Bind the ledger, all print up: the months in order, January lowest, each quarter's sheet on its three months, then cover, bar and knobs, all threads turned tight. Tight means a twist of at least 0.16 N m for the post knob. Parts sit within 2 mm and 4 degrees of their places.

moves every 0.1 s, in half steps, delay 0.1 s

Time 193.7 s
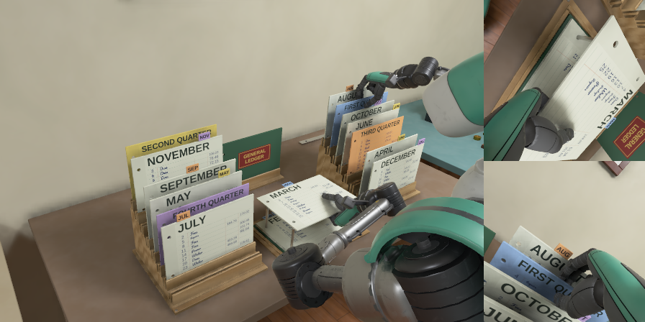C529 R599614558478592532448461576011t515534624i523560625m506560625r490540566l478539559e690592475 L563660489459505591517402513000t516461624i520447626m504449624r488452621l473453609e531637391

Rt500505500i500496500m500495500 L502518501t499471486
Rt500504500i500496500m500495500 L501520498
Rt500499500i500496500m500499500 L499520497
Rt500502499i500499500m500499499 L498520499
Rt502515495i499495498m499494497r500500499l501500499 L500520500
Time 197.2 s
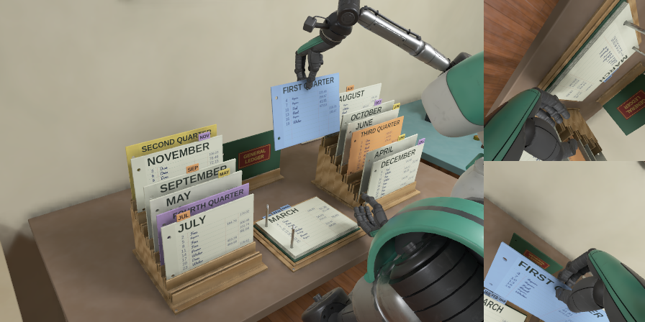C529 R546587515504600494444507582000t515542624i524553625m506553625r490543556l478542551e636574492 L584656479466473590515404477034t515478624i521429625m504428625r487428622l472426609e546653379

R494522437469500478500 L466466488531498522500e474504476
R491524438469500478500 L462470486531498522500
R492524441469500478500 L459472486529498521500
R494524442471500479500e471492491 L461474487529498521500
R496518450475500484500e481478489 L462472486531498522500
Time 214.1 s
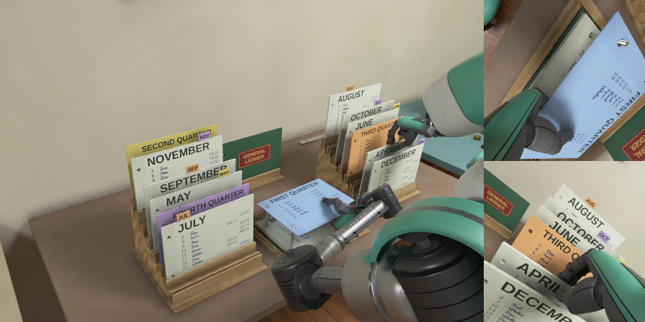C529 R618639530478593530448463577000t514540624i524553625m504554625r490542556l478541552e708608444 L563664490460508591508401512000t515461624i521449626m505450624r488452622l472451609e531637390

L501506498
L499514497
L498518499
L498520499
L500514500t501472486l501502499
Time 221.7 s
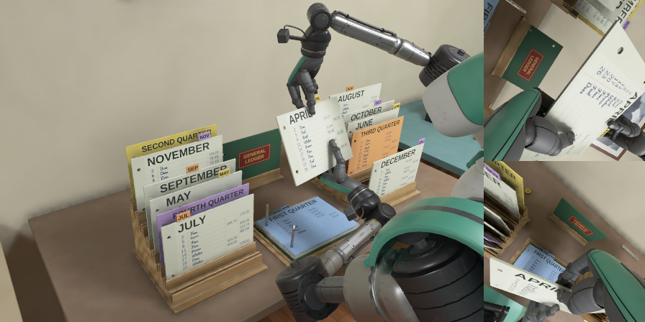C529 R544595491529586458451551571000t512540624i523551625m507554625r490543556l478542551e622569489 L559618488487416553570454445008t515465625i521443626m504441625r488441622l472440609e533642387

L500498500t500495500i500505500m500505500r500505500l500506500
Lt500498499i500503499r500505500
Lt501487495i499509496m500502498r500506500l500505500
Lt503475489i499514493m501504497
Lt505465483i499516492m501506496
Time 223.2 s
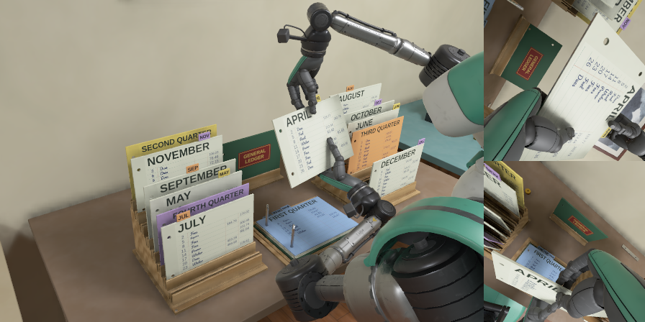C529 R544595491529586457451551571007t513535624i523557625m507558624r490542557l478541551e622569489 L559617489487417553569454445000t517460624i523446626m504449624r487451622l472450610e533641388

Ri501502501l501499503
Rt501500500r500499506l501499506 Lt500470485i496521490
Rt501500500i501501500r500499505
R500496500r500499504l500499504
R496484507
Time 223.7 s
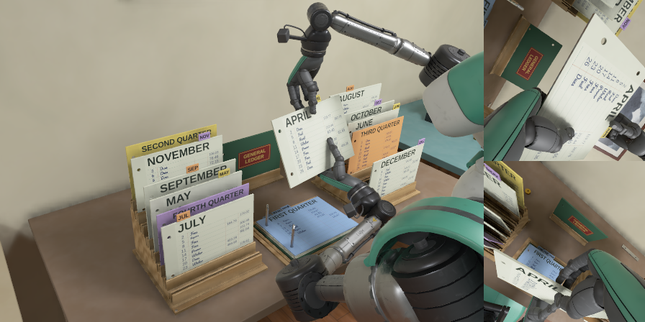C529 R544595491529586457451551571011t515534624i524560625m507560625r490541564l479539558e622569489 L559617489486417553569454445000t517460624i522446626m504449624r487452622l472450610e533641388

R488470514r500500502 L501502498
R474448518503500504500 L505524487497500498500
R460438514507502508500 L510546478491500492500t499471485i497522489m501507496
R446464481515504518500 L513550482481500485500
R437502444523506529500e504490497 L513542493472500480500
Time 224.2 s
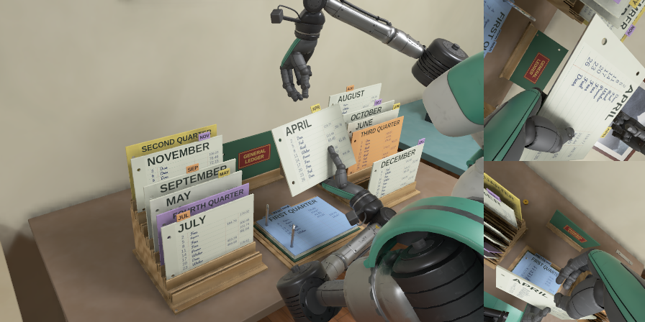C529 R537584495525588460450547573012t515534624i524560625m507560625r490540566l478539560e616564485 L560623487484420557568449447000t517460624i522446626m504449624r487452621l472450610e534643386

R433526423526506535500 L514538503469500478500
R434530422528506536500 L515536506469500478500
R430536420528508536500 L512536507470500476500
R426540419526508535500 L510534506468500475500e516508500
R419544420526506535500 L509534505468500475500t498471486e505494512
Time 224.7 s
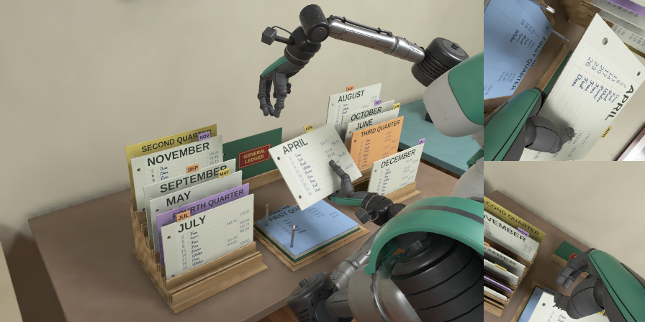C529 R519592477495598482446513583012t515534624i524560625m507560625r490540566l478539560e615564485 L563634488469443576554424465000t517460624i523446626m504449624r487452621l472450610e538648383

R413548422524506534500 L510534506469502478500e494480522
R411552425524506532500 L510534506469500478500e493478524
R409556429522506531500 L511534509468500475500e498478524
R412556432523506529500 L511534509468500475500e497476526
R416554437519504527500 L509532508468500475500e493470528
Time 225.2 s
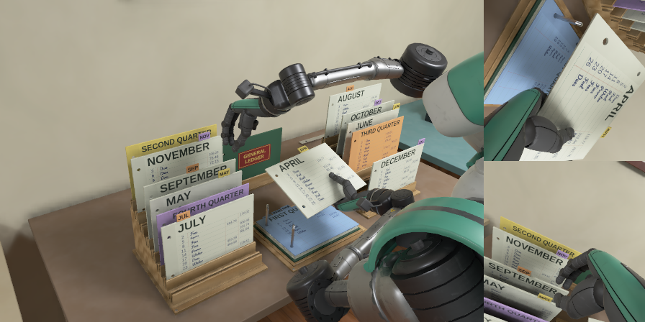C529 R495604458468595503451480585012t515534624i524560625m507560625r490540566l478539560e600566477 L566645490461474588536407489000t517460624i523446626m504449624r487452621l472450610e539645387

R430544449517504523500 L508532507469500478500e494470527
R449534464512504516500 L509530509469500478500e498472524
R473516483509502509500 L509526508474502481500e497474521
R491506495 L508520507481500485500t497471486r501505498e495478518
L503510504489500491500e496484511
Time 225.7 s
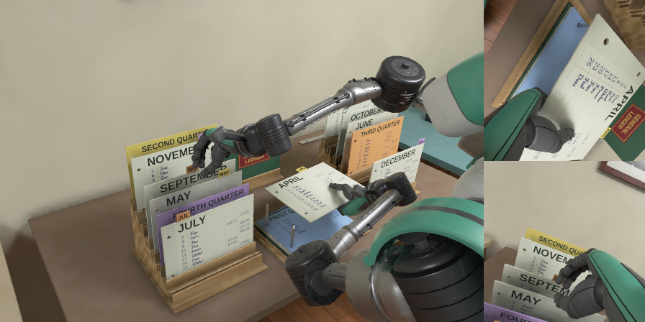C529 R481613449455588515457464583012t515534624i524560625m507560625r490540566l478539560e585570466 L568654492460504591518403513000t517460624i523446626m504449624r487452621l472450610e538638394

hold
hold
hold
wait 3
R502500501 Lt496471486i496523489r502505497
hold
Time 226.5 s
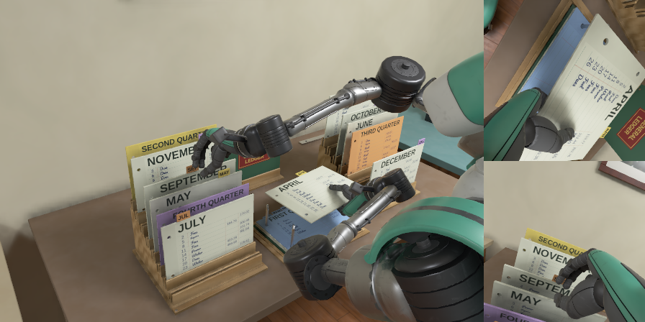C529 R481613449455588515457464583012t515534624i524560625m507560625r490540566l478539560e585570466 L568655493460509591516403516000t517460624i523446626m504449624r487453621l472450610e537636395

hold
Li497523489r501503498
hold
R499508502 L494504494501502503500
R497524505 L480512482500508504500t496471486r500502499
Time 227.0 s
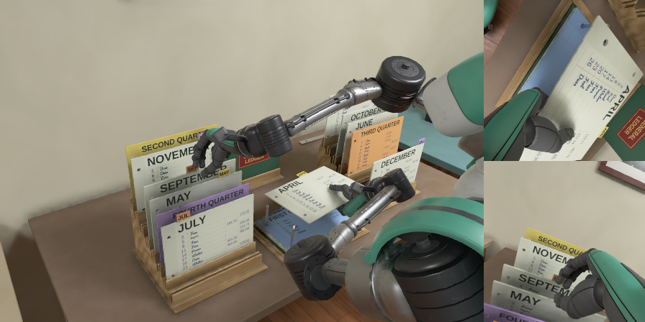C529 R481613449455588515457464583012t515534624i524560625m507560625r490540566l478539560e585570466 L568655492460509591516403516000t516460624i521446626m504449624r488453621l472450610e537636395

R493538508 L472520477500510504500
R492542509e495518502 L473522478500508504500
R493540508e496514500 L483518486501506503500
R497534505e496514500
R501532503e496514500 L498500499
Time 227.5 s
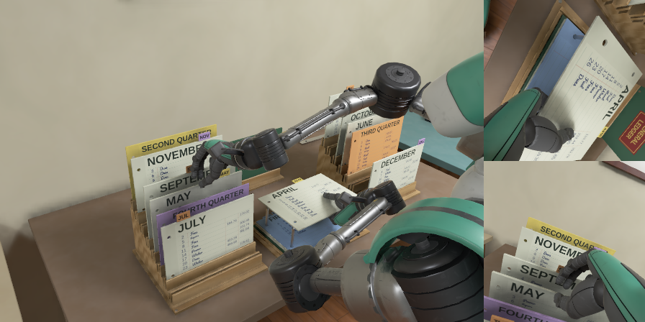C529 R479622451455588515457464583012t515534624i524560625m507560625r490540566l478539560e584574466 L563660488465507594520403515000t516460624i521446626m504449624r488453621l472450610e530638389

R502530501e496514500
R501522498e497512501
R500510500e497504498
Rl501500500
hold
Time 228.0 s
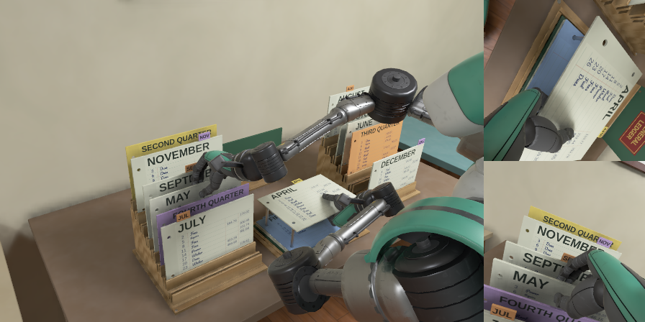C529 R479628452455588515457464583013t515534624i524561625m507561626r490540566l478539560e583577466 L563660488466507594520403515000t516460624i521446626m504449624r488453621l472450610e529638389

R501500498
Ri500499500m499499499
Rl500501500
R499500497
hold
Ri499499500m500498500 Lt495472486r500501499
Ri499498500
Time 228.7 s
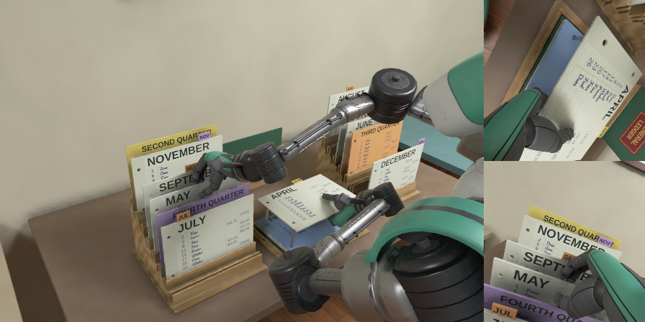C529 R479628451455588515457464583013t515534624i524561626m506561625r490540566l479540559e583577466 L563660488466507594520403515000t516460624i521446626m504449624r488453621l472450610e529637389

hold
Rt500502500m500499499 L501500498
Rt500504500i500499499 L500504500501498503500
Rt500504500m500500499 L498510499500498504500
Rt500504500m501500500 L498516499
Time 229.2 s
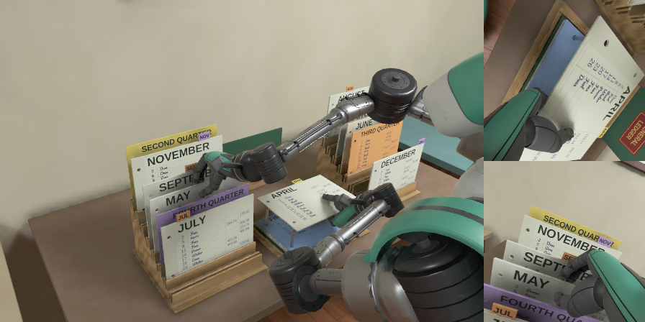C529 R479628451455588515457464583010t515536624i523561626m506561625r490540566l479540559e583577466 L562660488465507593521403515000t515460624i521446626m504449624r488452621l472450610e530638389

Rt500504500i500499500 L501518498
Rt500504500i501500500 L501520498
Rt500504500i501500500l500499500 L501522498
Rt500502499i500498499m499498499 L500522500
Rt501510496i498493498m499493498r500500498l500500499 L500520500
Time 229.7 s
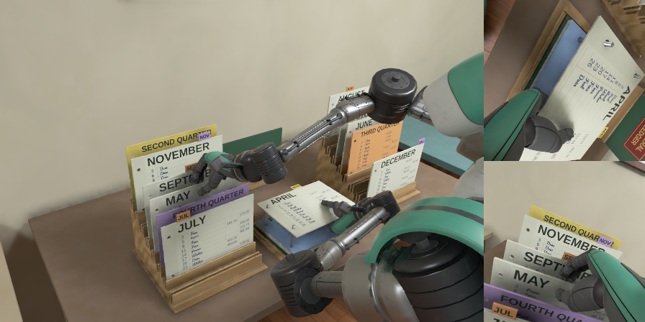C529 R479628451455588515457464583005t515542624i525561625m507562625r490540566l479539559e583577466 L562666488465507593522404515000t515460624i521446626m504449624r488452621l472450610e531639388

Rt503520490i497488496m499488495r500500497l501500497 L501512498
Rt504526486i497484494m499485493r500500497
Rr500500497l501501497 L500500500
Rr500500497
Rr500500497l500500498
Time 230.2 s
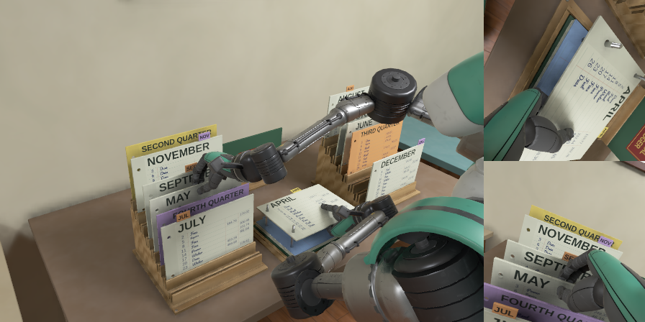C529 R479628451455588515457464583000t515545622i523559625m506559625r490540562l479540556e583577466 L562668488465507593522404515000t515460624i521446626m504449624r488452621l472450610e531640388

Rr500500497l500500498
R502498501t503524487l500500498
R502496501r500501497l500501498
hold
Lt495472486i498524488m501508495r501501500
Rr500501498l500501499
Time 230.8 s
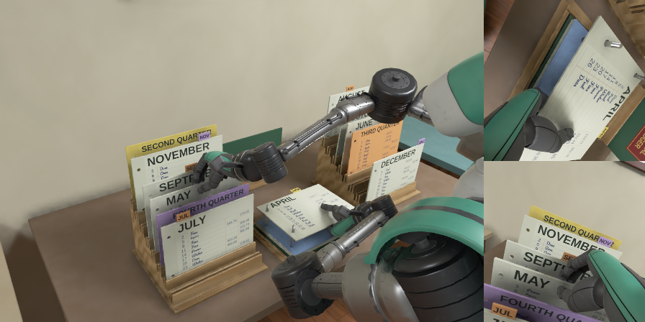C529 R479628451455588515457464583000t515545622i523559625m506559625r490541558l479540552e583577466 L562668488465507593522403515000t515460624i521446626m504449624r488452621l472450610e531640388

hold
L501498498503500495500t496485494i498512495m500504498r500501499
Rr499501499l500501499 L499494497512500484500t500499500i499500500m499500500
R500488500 L498492499518500476500t500501500i500499500m500499500r500500499l500499500
R500468500 L498488499520500472500t500501500i501499500m500498500r500498500l500498500
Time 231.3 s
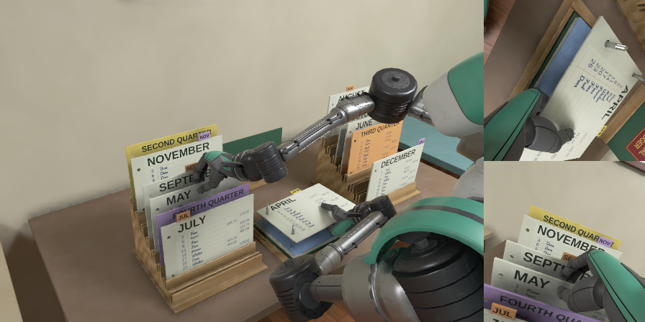C529 R479628451455588515457464583000t515545622i523559625m506559625r490542556l478542551e583577466 L562668488465505594514402510000t516462625i520444627m505448624r488452621l472450610e530640386

R501442503493498496500 L503488504518498480500t499502500i500499500m500498500r500497501l500497500
R501420507484494491500e519468511 L514488512511494492500t499502499i500499499m500497500r500496500l500496500e499504493
R514412519480492487500e530464519 L526488524508490502500t499508500i499491499m499491501r500490500l500489500e535502527
R537416532480492487500e547468535 L533488532507488504500t499513500i499485498m499488501r500484501l499485500
R561428546485494489500e563470547 L539492536507492504500t500513500i499482498m499487501r500488500l500486500
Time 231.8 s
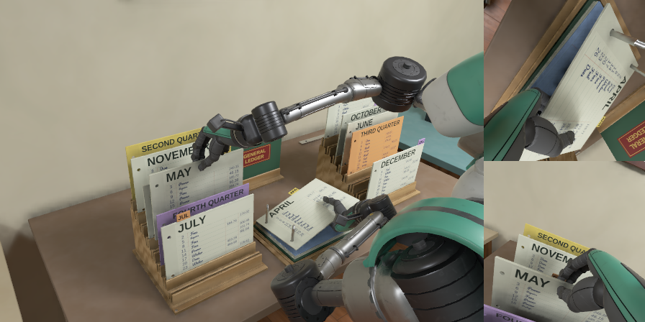C529 R481612453461592504452476584000t515545622i523558625m506559625r490542556l478542551e587571469 L565664491461497592504400498013t515467624i521437626m504441625r488443621l473442610e531642385

R575442554490496494500e574476553 L546494537506502501500t500508500i500488497m500491500r500491500
R582456558494498494500e583484553 L553498528504508497500i501498500m500493500r499493500l500492500
R582458558496498495500e587488549 L559496510502510497500i501504501
R582460558496498495500t503523488r500501500e586496543 L561502481497508496500i500505502
R584458559495498497500e589498538 L560500451497506496500i500505501m500501500r500499500
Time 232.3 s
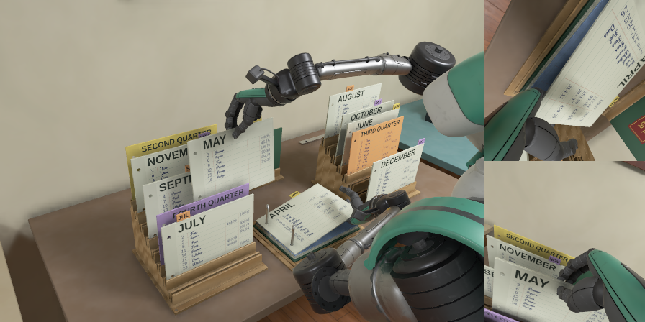C529 R501598467465594496448485584000t515545622i523558625m506559625r490543556l478542551e606566481 L578663497463494593503400495037t515478624i521425625m504427625r487429621l472426610e542641392

R584458559e588498531 L559502428497504498500i500504500
R585458557496498495500e585502525 L559504416i500504499m500502500e524544461
R582460558494498494500e582504518 L541494431504500505500e530552450
R584462559492498493500 L508480461515498511500e517540457
R578474553485498489500 L477468487524498518500i500499500e498522467
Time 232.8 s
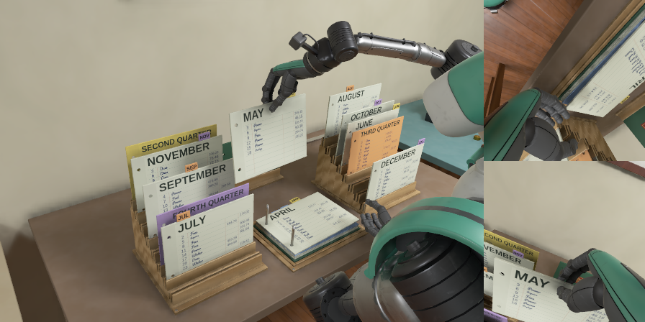C529 R523588482468594491446490584000t515545622i523558625m506559625r490543556l478542551e629566489 L591663481466494594503400494033t515478624i521430625m504429625r487428621l472426610e546649385

R563492542478500483500 L463464496529498521500e489516471
R546508528471500479500 L462462495531496522500e485516469
R532520516469498478500 L462464490531498522500e485516469
R526522510469498478500 L461468487531498522500e485514466
R525524509469498478500 L462470486529498521500e478508469
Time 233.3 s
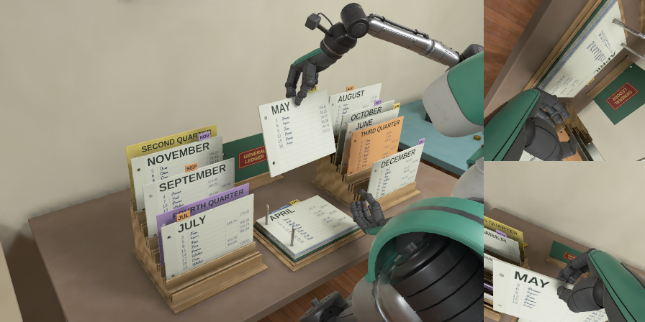C529 R536588489481594472446513583000t515545622i523558625m506559625r490543556l478542551e639569491 L583653479467467588519406472034t515478624i521429625m504429625r487428621l472426610e544654377

R525524509469498478500 L463472484529498521500e471500479
R525526509469500478500 L462472486530498524500
R521524507472500480500 L462472486530498524500
R518518505479500484500m500486492 L462472486531498522500
R511510504487498490500 L460474485529498521500
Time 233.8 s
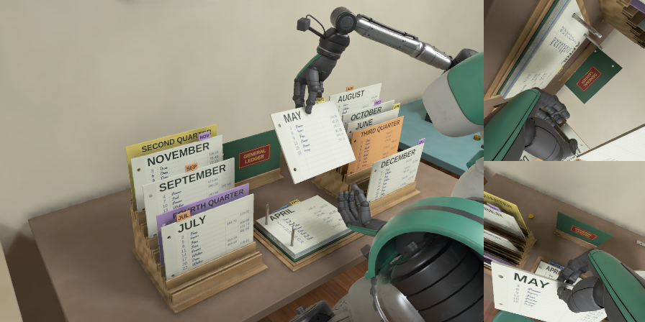C529 R544595491499584446451547573000t514545622i523557624m506559625r490543556l478542550e637571492 L573644474476437574539424448034t515478624i521429625m504429625r487428621l472426610e536654372

L461472487529498521500
R503500499498500499500 L466476488526498519500
Ri498489496 L473480492522498514500
L482486495515500511500
R500498500
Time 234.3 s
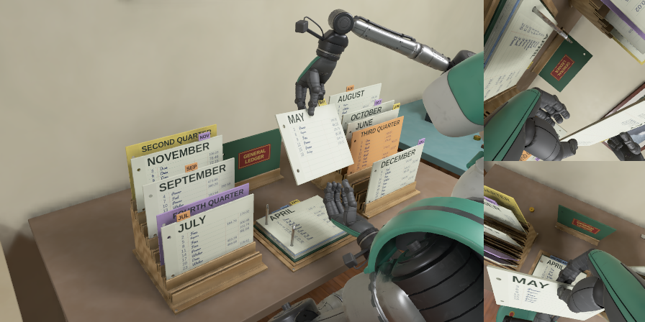C529 R545596491502582442452551571000t514545623i523556624m508559624r490543556l478542550e636572492 L564638471486419557550445433034t515478624i521429625m504429625r487428621l472426610e529651370

hold
L501500498
hold
L498492503497494501500t500495500i500504500m500505500r500505500l500505500
L494478515493488505500
L493464526488482509500t500495500i500504500m500505500r500505500
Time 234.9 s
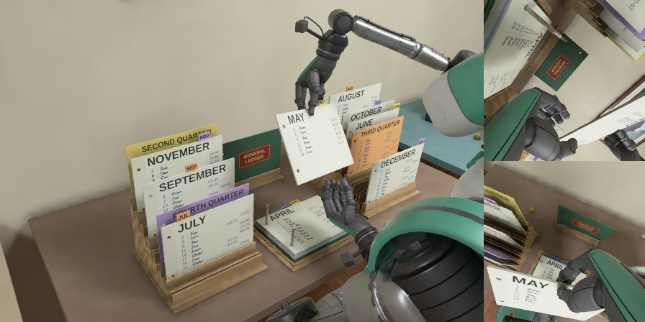C529 R545596491502582442452551571000t514545623i523556624m508559624r490543556l478542550e636572492 L564636471487419557552446434029t515475624i521431625m504431625r487431621l472428610e528650370

L491452532486478513500t500495500i500504500m500505500r500505500l500506500
L490444538488480509500t500496500i500504500m500505500r500505500l500506500
L488438546t500496500i500504500m500505500r500505500l500506500
L487440548497496501500t500496500i500504500m500505500r500505500l500506500e501474539
L489448540t500496500i500504500m500505500r500505500l500506500
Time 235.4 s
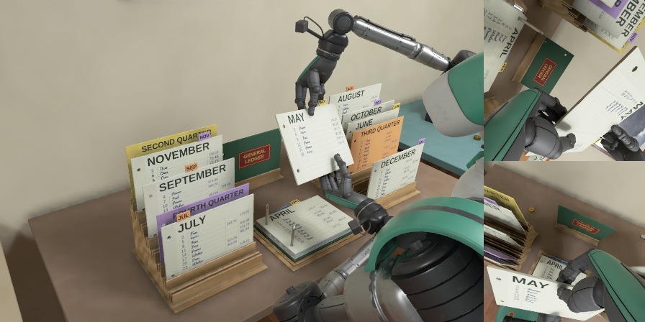C529 R545596491502582442452551571000t514545623i523556624m508559624r490543556l478542550e636572492 L561625480484423561564445447017t515469624i521437625m504438625r487438622l472436610e532648378

L493464526t500495500i500504500m500505500r500505500l500507500
Rt505524488m497485492 L496484511t500495500i500504500m500505500r500505500l500507499
Lt500495500i500505500m500506500r500505500
Lt500495500i500505500m500505500r500505500
Lt500500499i500505500m500501500
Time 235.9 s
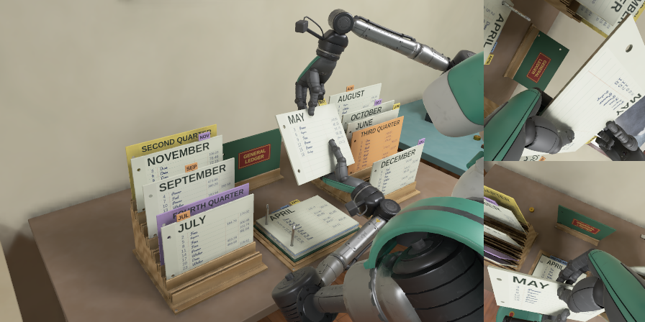C529 R545596491501582442452551571000t514544623i523556624m505559624r490543556l478542550e636572492 L559617486484423562565445448002t515463625i521444625m504447626r487447622l472447609e532644383

Lt500500499i500505500m500500499
Lt501485495i500505498m500505498r500504500l500504500
Lt503472489i499510495m501508496
Lt504465483i499514492m501510495r501505498
Rt503513495i499495498m500492497 Lt504467484r502507496
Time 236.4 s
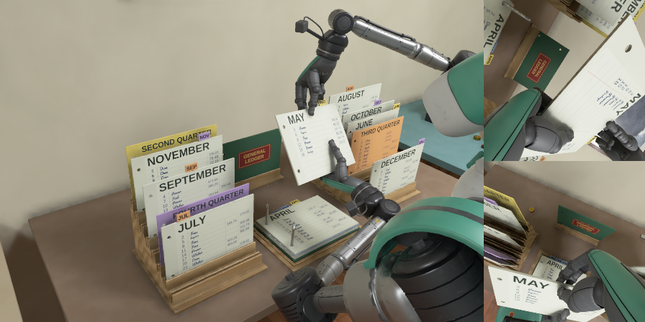C529 R545596491501582442452551571000t514544623i523556624m505559624r490543556l478542550e636572492 L559617486484423562565445448000t515461624i521447625m504448626r487449623l472450609e531644383

Rt500499500i500499500m500499500 Lr502508496l501501500
Ri500501500m500501500 Lr501506497
Rt500499500i500501500m500501500
Rt500499499i500501499m500501499 L500498500
Rt500499500
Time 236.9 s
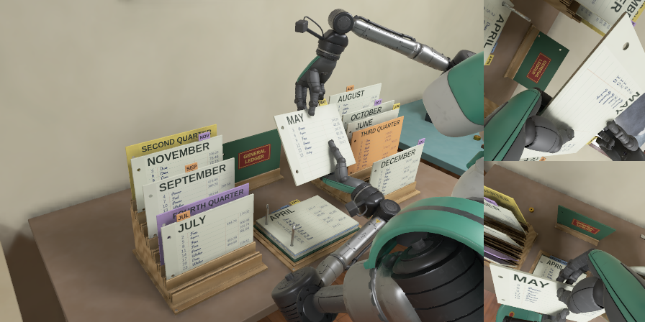C529 R545596491501582442452551571003t514543623i523559625m505562625r490543556l478542550e636572492 L559617486484423562565445448000t516461624i524447625m504448625r487450622l473451609e531644383

hold
Rt500499500
hold
Ri499499500
R500492504
R499480513i499498500
R501460531502500501500 L504512493498500499500
R509442549504500500500m500499500 L509536480493500496500t502469485i496517492m500510495r502506497l500501500
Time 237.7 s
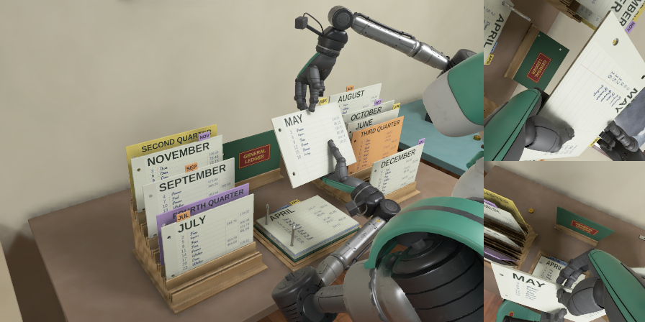C529 R545593493502582442452551571005t514541623i523560625m505562624r490543556l478542550e635572492 L559617486484423562565445448000t517460624i524446625m504448625r487451622l473451609e532644383

R530450561514500503500t500498501r500499501l500499501 L513552477485500489500
R561484559528498507500t501495501i501500500m501498500r500498503l500498504 L515548490476500482500
R584514559540498511500t501494502i501501501m501498501r500497505l501497504e601516504 L516542504469500478500i491517491r500504498
R594526557542498512500t501495501m501499501r500499506l501499504 L518540513467500477500
R594530557542498512500r500499504 L515538513467500477500e517502510
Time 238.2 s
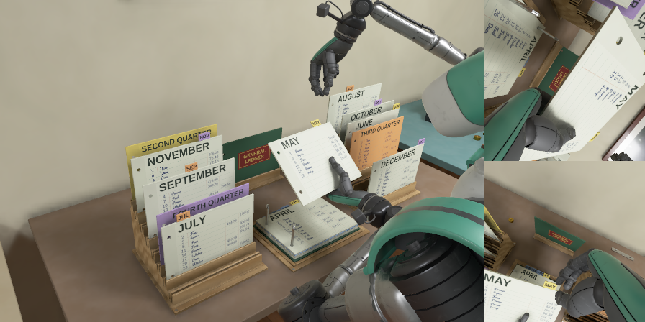C529 R555587507498591458450536579007t514537624i523559625m506560625r490541559l478540554e644571492 L562629484476436573558430458000t519461625i527447625m503450625r488451621l473452609e535649379

R592532556542498512500t500498500i500501500l500500502 L511538513467500477500e503486523
R591534558542498512500r500500502l500500502 L509538512467500477500e494474531
R596536561542498512500r500500502 L511540513467500477500t499469484r501503499l500499500e492470535
R600538563541498509500r500500502l501500502 L511538513467500477500e492468535
R602538564538500510500r500500502 L513536514467500477500e494466536
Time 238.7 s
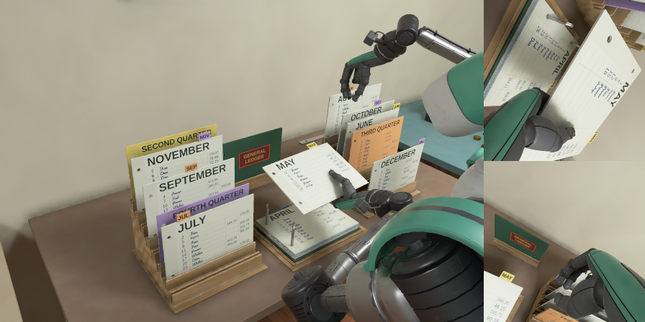C529 R582597525487599498446495584011t515534624i523560625m506560625r490540564l478540557e673583486 L565642488465469589539409484000t518460624i524445625m503450625r488454621l473451609e536646384

R599538565535500511500 L510536515468500475500e495464534
R595540563534498510500l500500501 L510538515468500475500e495462534
R582534555530498508500 L507534513471500479500e495464529
R565526543524500507500 L506526510477500485500t498469485i496521490m502509495r500502499l500501500e495468525
R542516528514500503500 L503516506484500488500e497478517
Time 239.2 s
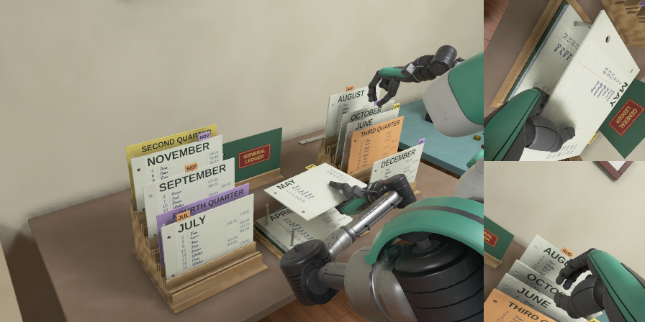C529 R605607542479594526447467578011t515534624i523560625m506560625r490540566l478539559e695596469 L568653492462501593521403510000t518460624i524445625m503450625r488454621l473451609e535637393

R518508513506500501500 Le498488508
Lt498471485i500520491m501508495
L498500499
hold
Li493520490m499508496r501505498
